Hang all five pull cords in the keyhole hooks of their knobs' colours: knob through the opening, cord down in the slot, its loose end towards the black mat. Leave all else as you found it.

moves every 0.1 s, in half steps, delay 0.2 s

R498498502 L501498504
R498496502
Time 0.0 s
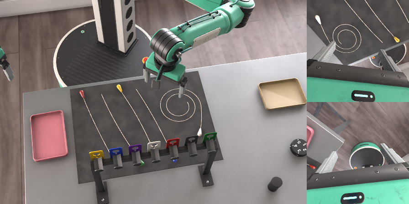C560 R374780443500600501412499548110e319737518 L512772423500600500413500549110e572750487

R501490504e504494497 Le500494500
R501484504e504486497 L499498504e500492500
R498476502e504480497 L499500504e500492502
R498472502e504474497 Le498494502
R501466504e504468497 Le498492502
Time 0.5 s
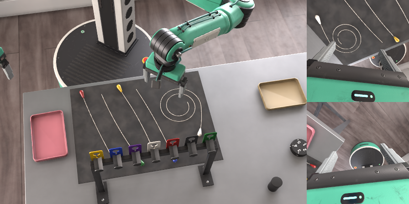C560 R374777443500600501412499548110e319735518 L512772423500600500413500549110e572750487

R501464504e504468497 Le499492504
R498460502e504464497 Le499488504
R498458502e504462497 Le499486506
R499458504e504462497 Le499484506
R499458504e504462497 Le499482506
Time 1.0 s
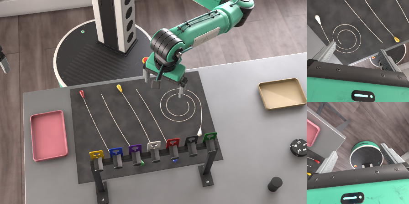C560 R374767443500600501412499548110e319725518 L512772423500600500413500549110e571749488

R498462502e504464497 L501498504e499482506
R498464502e504466497 L501496504e499482506
R500470502e504470497 Le499482504
R501476504e504476497 Le499484504
R499482504
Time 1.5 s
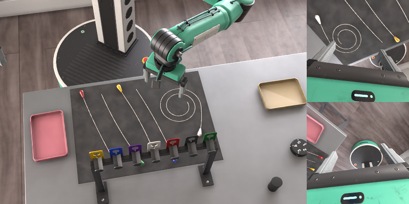C560 R374758443500600501412499548110e319715518 L512772423500600500413500549110e571745490

R498488502 L501496504
hold
hold
hold
L501502482500494500500e506450489
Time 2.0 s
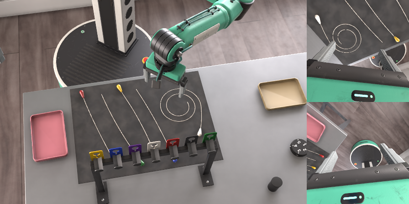C560 R374756443500600501412499548110e319713518 L512772423500600500413500549110e571745491

L502508461500488500460e509406478
L504506461498484500500e505400477
L506504471498480500500e500436484
L506502475498480500500e491478481
L504502475498480500500e487524484
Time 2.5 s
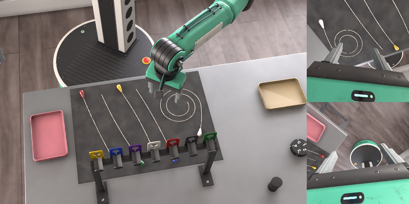C560 R374756443500600501412499548110e319713518 L512774415500600500408500538070e572728487

L504504475498480500500
L502506475500482500500
L504510463500474500500
L508522434498452500500
L511536413498436498500
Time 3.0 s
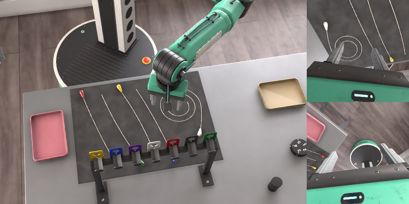C560 R374755443500600501412499548110e319713518 L514776406500600500402500518070e567738482

L509546412498432498500
L508550424498444498500
L508546446498468498500
L507536469498486498500
L504516487
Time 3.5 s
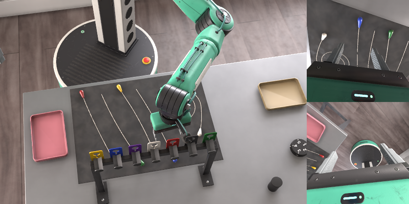C560 R374756443500600501412499548110e319712518 L516788385500600499405500469070e551753470

L502502498
hold
hold
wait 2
L499496506
L499494506
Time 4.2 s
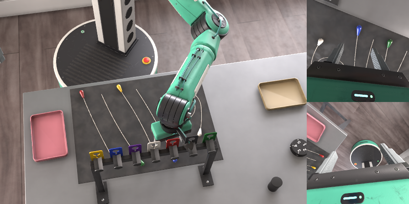C560 R374755443500600501412499548110e319712518 L517791383501600499406500467070e549754469

hold
hold
hold
L505520495500498500460
L510544486500496500460
L508552489500496500466
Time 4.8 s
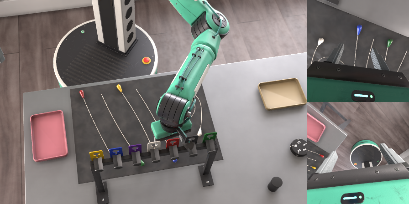C560 R374755443500600501412499548110e319712518 L517791383501600498406500467069e549754469

L505546493
L502536500
L501522504
L501508504
hold
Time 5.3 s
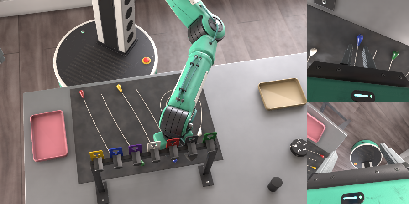C560 R374755443500600501412499548110e319712518 L519804380501600499406500465026e547758470

hold
hold
L500496500
L500494500
L500496500
L500498502500500500474
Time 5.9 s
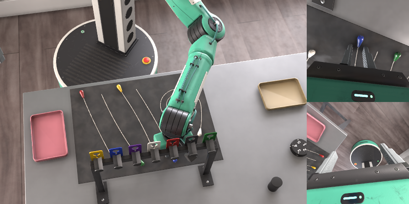C560 R374755443500600501412499548110e319713518 L519804380500600499406500465026e547758469

hold
hold
hold
L499494504
L498474510
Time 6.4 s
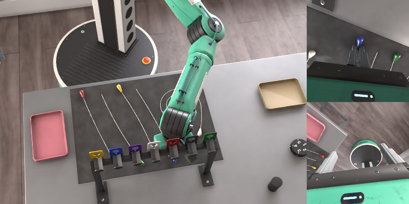C560 R374755443500600501412499548110e319712518 L519804380500600499406500465006e546758469

L497448519
L492416530500502500500
L485396537500504500500
L473384535500508500500e519448493
L456384529502510502500e511434482
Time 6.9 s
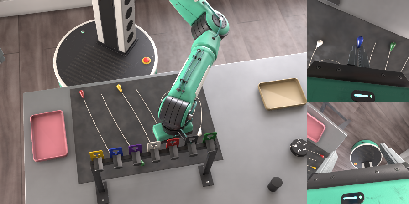C560 R374755443500600501412499548110e319712518 L517788385501600498406500466005e551753471

L437390522502510502500e491442469
L419402513502512502500e473450460
L403412503500512500500e455452446
L396422496500510500500e445454444
L393428486500510502500e434444439
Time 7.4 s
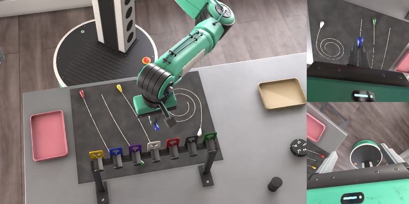C560 R374755443500600501412499548110e319713518 L499761389501600499403500476005e548737463

L399432473500510502500e426438441
L421442446500508500500e419438446
L448456423e409448447
L478476424498502500500
L499492441
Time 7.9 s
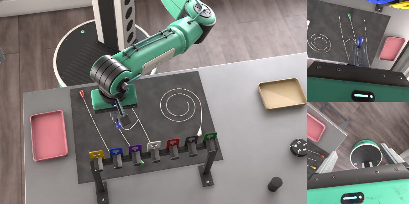C560 R374755443500600501412499548110e319712518 L476746378500600501401500483005e528722448

L507498469
hold
hold
hold
hold
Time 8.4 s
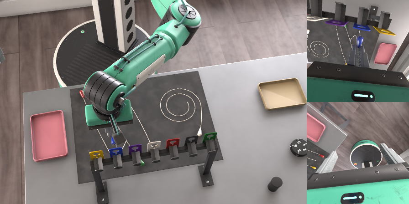C560 R374755443500600501412499548110e319712518 L476745369500600500401500484005e522720445

hold
L498498502
hold
hold
hold
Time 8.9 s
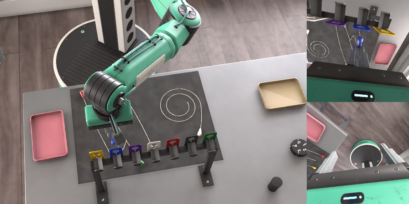C560 R374755443500600501412499548110e319713518 L476745369500600500401500484005e521720445

hold
hold
L505500491500500500509
L507502479
L505500479500500500509
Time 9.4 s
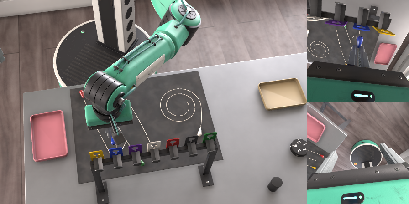C560 R374755443500600501412499548110e319713518 L477745368500600500401500483006e521720445

L502496486
L503490491498500500509
L501486496
L502482498
L500480498
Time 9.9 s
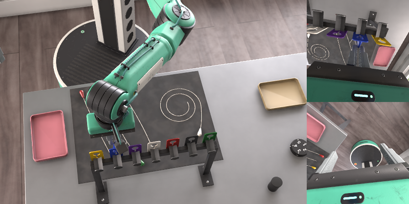C560 R374755443500600501412499548110e319713518 L478744363499600500401499483007e517718444

L499488496500500498500
L501500494
L502508490
L502510490
L501508494
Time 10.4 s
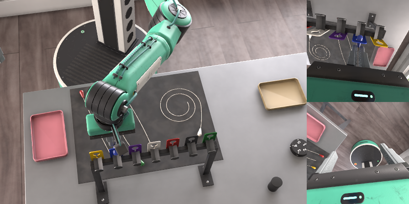C560 R374755443500600501412499548110e319713518 L478743361500600500401500483006e514716443

L500504498
L500500500
hold
L499498504
hold
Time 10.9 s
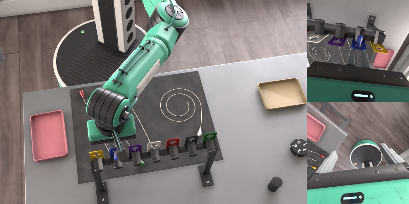C560 R374755443500600501412499548110e319713518 L479745359500600500401500484006e512717442

L499498504500500500510
L501496504500500500504
L499496506500500500518
L496496515
L495498523
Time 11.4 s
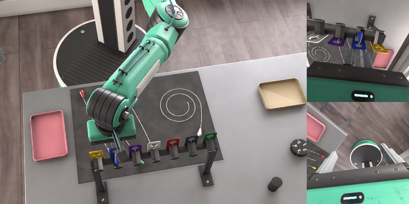C560 R374755443500600501412499548110e319713518 L478745359500600500401500484012e512717442

L497498519
hold
hold
L499496504
hold
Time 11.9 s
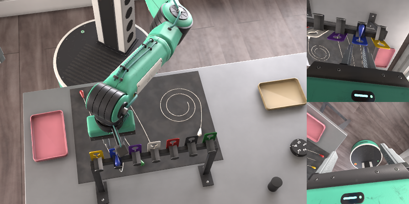C560 R374755443500600501412499548110e319713518 L478745362500600500401500483026e515718443

hold
hold
hold
hold
L499496504
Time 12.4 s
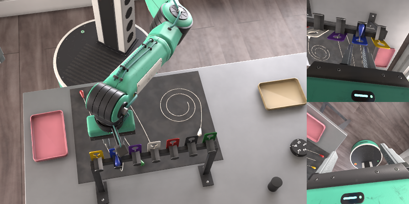C560 R374755443500600501412499548110e319713518 L478745362500600500401500484026e515718443

hold
hold
hold
hold
hold
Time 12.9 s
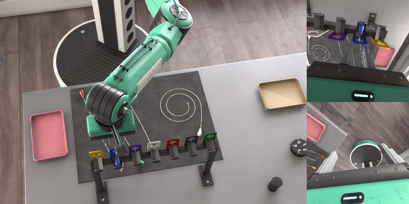C560 R374755443500600501412499548110e319713518 L478745362500600500401500484026e515718443

L494498527
L490498552500500500524
L491506574
L493518588500498502500e565526528
L505546584500490502500e570528534
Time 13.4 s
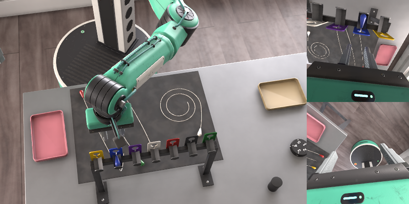C560 R374755443500600501412499548110e319713518 L477746371501600500401500484050e523721446

L517574568500480500500
L529594544500476500500
L536600523500474502500
L538602508500474502500
L534600499500476500500
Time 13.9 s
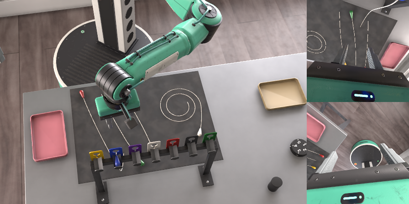C560 R374755443500600501412499548110e319713518 L482766386500600499406500467050e541730456

R499498504 L531598489500478498500
L526592482500480500500
L517572477498486500500e485518492
L510552476
L504524487
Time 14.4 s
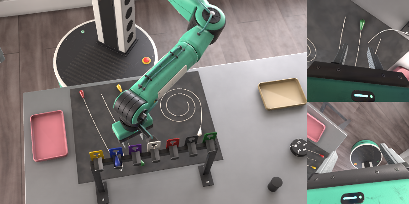C560 R374755443500600501412499548110e319713518 L490792381501600499414500450050e543737458

L502506498500500500500
hold
hold
hold
hold
L498496502
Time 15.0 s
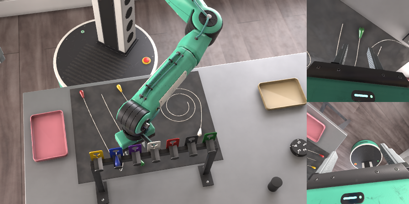C560 R374755443500600501412499548110e319712518 L490795379501600499414500449050e542738458

hold
L498496502
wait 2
L501514494500498500476
L504530487500496500500
L504536489500496500500
L501532496
L500524502
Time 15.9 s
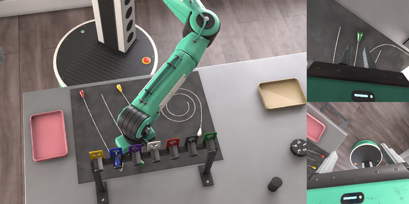C560 R374755443500600501412499548110e319712518 L491800376500600499415500447026e539740457

L501514504
hold
hold
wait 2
L500496500
L502496500
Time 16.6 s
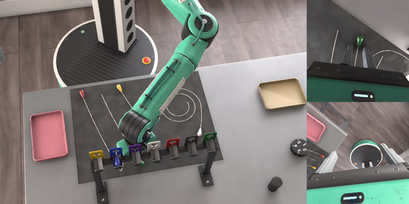C560 R374755443500600501412499548110e319712518 L491804376500600499415500447026e539741457

hold
L500498502500498500474
hold
hold
hold
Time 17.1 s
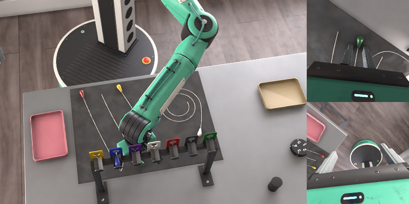C560 R374755443500600501412499548110e319712518 L491804376500600499415500447007e539741456

L499496504
L497478509
L497454517
L496424525498504500500
L499406531500508500500
L509394535500512500500e526462510
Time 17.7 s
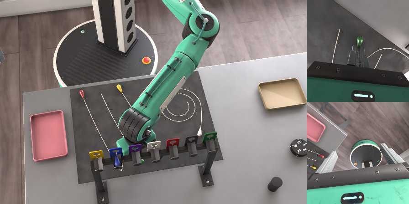C560 R374755443500600501412499548110e319712518 L491798378501600499415500447005e542738458

L522392539502516500500e531460515
L541396540502518500500e536462523
L558404537502518500500
L576418535502518500500
L588430531502518500500
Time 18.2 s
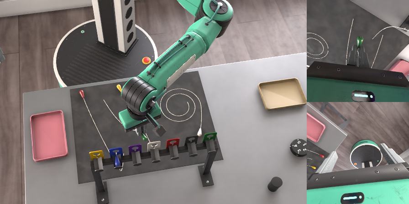C560 R374755443500600501412499548110e319712518 L498771387501600499409500459005e552728464

L596436530502520500500
L599440525500520500500
L599440511500518500500
L598444493502516500500
L579460461502510500500
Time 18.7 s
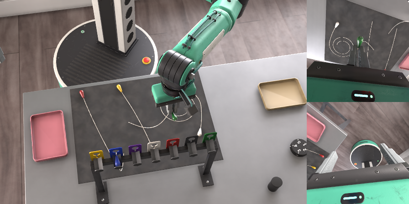C560 R374755443500600501412499548110e319712518 L523753394500600499403500476005e564721476

L557474436500504498500
L532486432500502498500
L514494447
L504496473
hold
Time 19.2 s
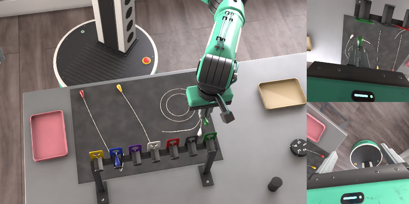C560 R374756443500600501412499548110e319712518 L539746381499600501401499483005e555721466

L498498502
hold
hold
hold
hold
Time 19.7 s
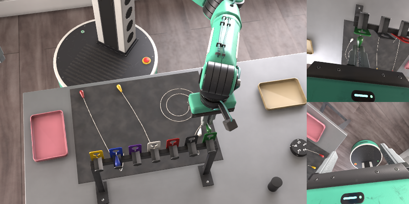C560 R374755443500600501412499548110e319712518 L540746379500600500402500483005e554721465

L498498502
hold
hold
hold
hold
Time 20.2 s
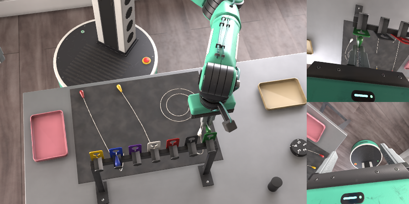C560 R374755443500600501412499548110e319712518 L540746378500600500402500483005e554721465

L499496504
hold
hold
hold
hold
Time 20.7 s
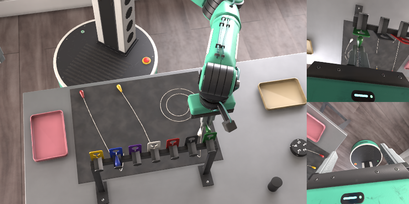C560 R374755443500600501412499548110e319712518 L540746378500600500402500483005e554721465

hold
hold
hold
hold
hold
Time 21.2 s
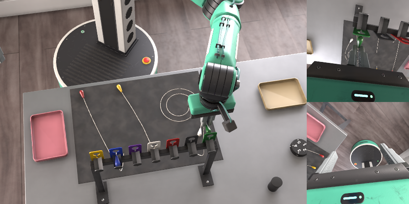C560 R374755443500600501412499548110e319712518 L540746378500600500402500483005e554721465

hold
hold
hold
hold
hold
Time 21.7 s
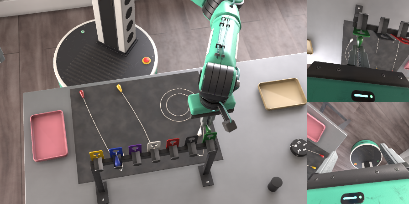C560 R374755443500600501412499548110e319712518 L540746378500600500402500483005e554721465

L500496500500500500509
L501496496
L501496492500500498509
L500494490
L500490490498500500509
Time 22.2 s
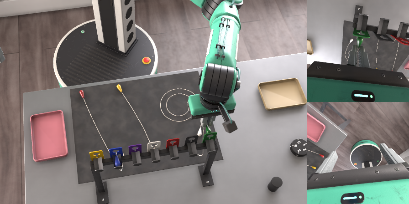C560 R374755443500600501412499548110e319712518 L540746377500600500402500483006e553721464

L501486494
L502482498
L500480498
L499488496
L501498492
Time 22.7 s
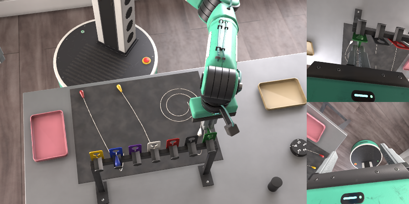C560 R374755443500600501412499548110e319712518 L540743374500600500402500482007e550720461

L502508490
L502510490
L501508494
L500504498
hold
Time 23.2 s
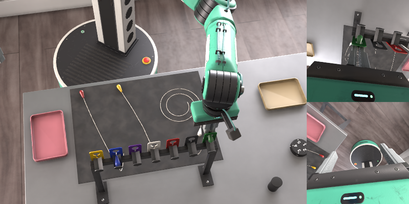C560 R374755443500600501412499548110e319712518 L541744371500600500402500483006e547720459

L498498502
hold
hold
hold
hold
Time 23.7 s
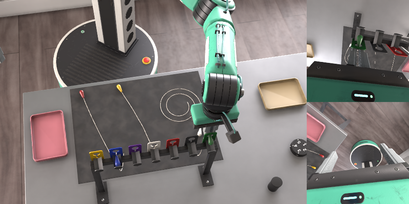C560 R374755443500600501412499548110e319712518 L541745371500600500402500483006e547720459

L501496506
hold
hold
hold
hold
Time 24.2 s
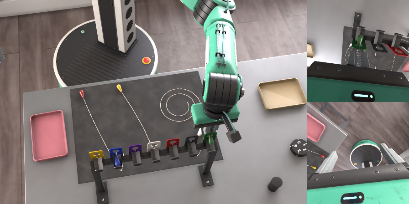C560 R374755443500600501412499548110e319712518 L541745371500600500402500483006e547720459

hold
L499496504500500500510
L499496504500500500504
L498496510500500500516
L497498521
L497498523
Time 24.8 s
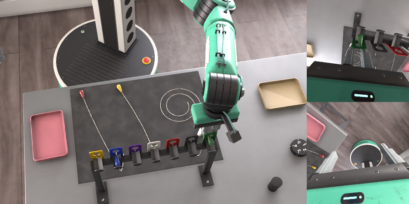C560 R374755443500600501412499548110e319712518 L541745371500600500402500483010e548720460

hold
hold
hold
hold
L499496504
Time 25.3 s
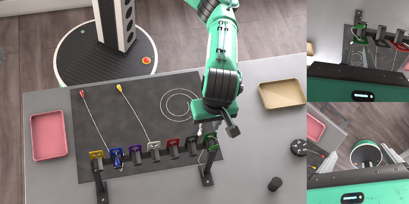C560 R374755443500600501412499548110e319712518 L541745374500600500402500483026e550721461

hold
hold
hold
hold
hold
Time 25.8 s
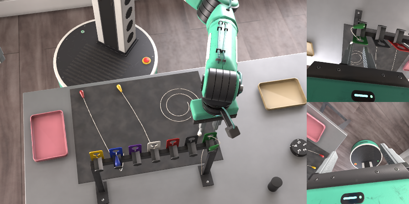C560 R374755443500600501412499548110e319712518 L541745374500600500402500483026e550721461

hold
hold
hold
hold
hold
